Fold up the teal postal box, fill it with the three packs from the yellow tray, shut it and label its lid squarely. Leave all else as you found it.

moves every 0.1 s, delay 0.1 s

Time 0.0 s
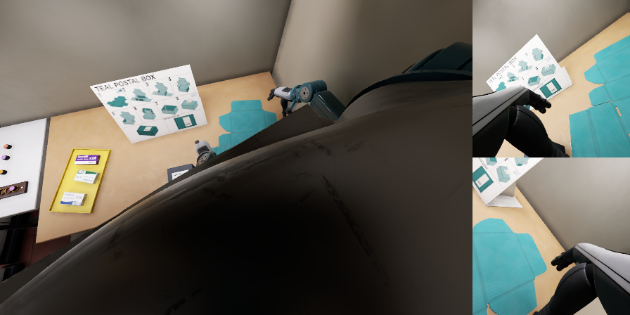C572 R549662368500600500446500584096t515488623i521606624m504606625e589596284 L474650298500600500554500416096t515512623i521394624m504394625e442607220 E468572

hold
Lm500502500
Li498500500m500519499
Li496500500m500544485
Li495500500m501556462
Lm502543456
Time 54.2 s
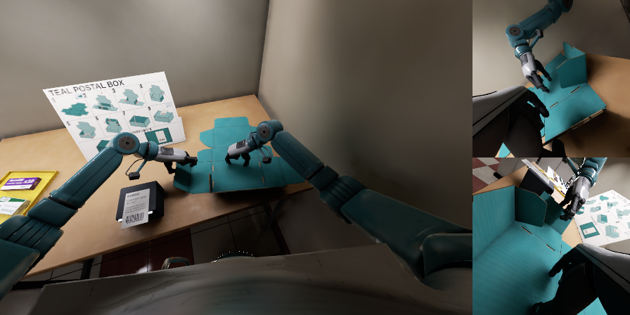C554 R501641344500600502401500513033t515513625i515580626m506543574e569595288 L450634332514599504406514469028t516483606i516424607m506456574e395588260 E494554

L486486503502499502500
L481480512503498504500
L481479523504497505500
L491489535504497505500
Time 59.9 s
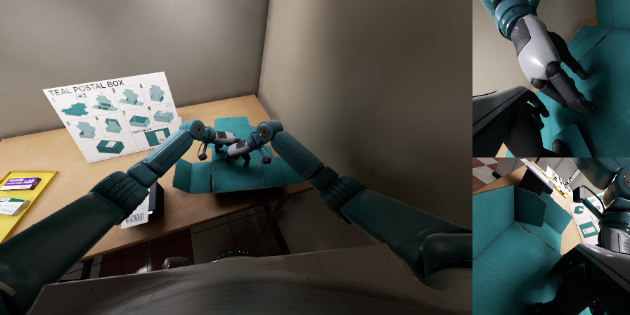C554 R501641344500600502401499514033t516513624i515580625m506543574e569595287 L489638363505598521407513465028t516483606i516424607m506456574e432586284 E494554

Ri501502501 L474486499
L476493499
L479498500
L484501500
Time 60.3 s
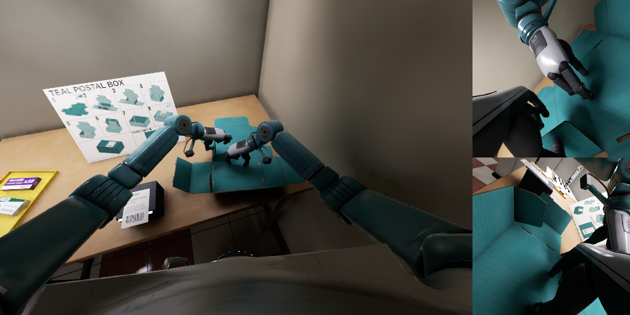C554 R501641344499600502401499514033t516513624i515580626m506543574e569595287 L479633362505598521407513464028t516482606i516424607m506456574e424586281 E494554

Ri501503500 L489502500
hold
hold
Rt502502500 L500501502
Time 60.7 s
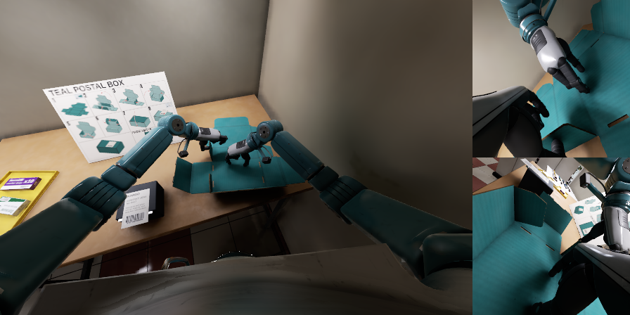C554 R501641344500600502401500514033t516514624i515580625m506543574e569595288 L477634361505598521407513465028t516482606i516424607m506456574e422587281 E494554

Rt501502500
R504511496 L500496502
R504493497 L499487502
R500482494500503500500 L496478498499500500500
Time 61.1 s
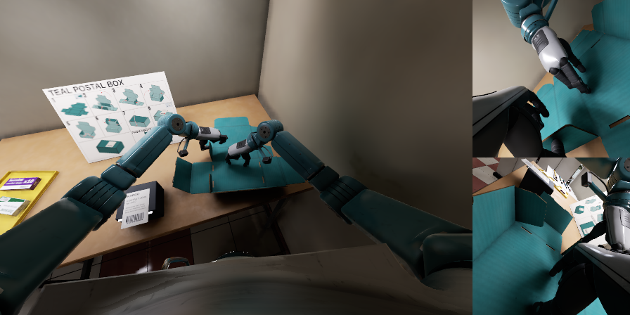C554 R502640343501600500401501514033t516515624i516583626m506543574e570595287 L477631361505598521407513464028t516482606i516424607m506456574e422586280 E494554

R495480491505508503500t499498500i500499500 L493474487497499500500
R493489485507511504500i499498500 L489474477494498500500
R492495484509513505500 L486475470492498499500e472497489
R491496485509514506500 L484476466492498499500e470496487
